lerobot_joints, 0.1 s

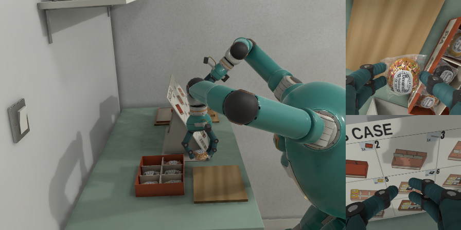R joints 148 87 -76 137 -93 91 -4, 463 -191 230, 71 -3 -71, -5 -100 -1, 15, tips 0 -16 145, 12 16 147, -12 15 147. L joints 140 71 -91 113 -66 85 93, 452 141 96, 0 -1 -100, 92 39 0, 47, tips 0 32 145, 12 -32 147, -12 -32 147. Torso joints 360. Base. Camera 380 1506 671, 11 -95 -30, -99 -10 -6
{"right_j1.pos": 148.2, "right_j2.pos": 86.7, "right_j3.pos": -76.1, "right_j4.pos": 137.2, "right_j5.pos": -93.0, "right_j6.pos": 90.7, "right_j7.pos": -4.1, "right_grip.pos": 12, "right_thumb_x.pos": 0.0, "right_thumb_y.pos": -16.2, "right_thumb_z.pos": 145.0, "right_index_x.pos": 11.5, "right_index_y.pos": 15.8, "right_index_z.pos": 146.9, "right_middle_x.pos": -11.5, "right_middle_y.pos": 15.1, "right_middle_z.pos": 146.8, "left_j1.pos": 139.7, "left_j2.pos": 70.6, "left_j3.pos": -91.1, "left_j4.pos": 113.3, "left_j5.pos": -65.8, "left_j6.pos": 85.2, "left_j7.pos": 92.9, "left_grip.pos": 37, "left_thumb_x.pos": 0.0, "left_thumb_y.pos": 32.3, "left_thumb_z.pos": 145.2, "left_index_x.pos": 11.5, "left_index_y.pos": -32.2, "left_index_z.pos": 146.7, "left_middle_x.pos": -11.5, "left_middle_y.pos": -31.5, "left_middle_z.pos": 146.5, "t1.pos": 359.6, "forward.pos": 0.0, "left.pos": 0.0, "turn_left.pos": 0.0}

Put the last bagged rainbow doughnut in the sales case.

{"right_j1.pos": 148.1, "right_j2.pos": 87.0, "right_j3.pos": -76.1, "right_j4.pos": 137.2, "right_j5.pos": -93.1, "right_j6.pos": 90.5, "right_j7.pos": -4.3, "right_grip.pos": 12, "right_thumb_x.pos": 0.0, "right_thumb_y.pos": -16.3, "right_thumb_z.pos": 145.0, "right_index_x.pos": 11.5, "right_index_y.pos": 15.9, "right_index_z.pos": 146.9, "right_middle_x.pos": -11.5, "right_middle_y.pos": 15.2, "right_middle_z.pos": 146.7, "left_j1.pos": 139.7, "left_j2.pos": 70.4, "left_j3.pos": -91.1, "left_j4.pos": 113.1, "left_j5.pos": -65.8, "left_j6.pos": 85.3, "left_j7.pos": 93.0, "left_grip.pos": 34, "left_thumb_x.pos": 0.0, "left_thumb_y.pos": 30.6, "left_thumb_z.pos": 145.3, "left_index_x.pos": 11.5, "left_index_y.pos": -30.9, "left_index_z.pos": 146.1, "left_middle_x.pos": -11.5, "left_middle_y.pos": -30.6, "left_middle_z.pos": 146.4, "t1.pos": 359.6, "forward.pos": -0.4, "left.pos": 1.1, "turn_left.pos": 0.0}
